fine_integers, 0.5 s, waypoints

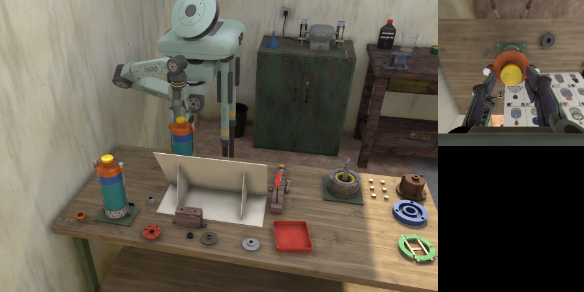R 450 -1 318, 0 0 -100, 1 100 0, 57. Base. Camera 1956 509 1142, -83 -18 -53, -21 98 0
44967,-89,31831,-82,-31382,-2,5693,0,0,0

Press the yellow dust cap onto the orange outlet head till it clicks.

38415,36,35861,-61,-31372,-9,9689,45,-20,0
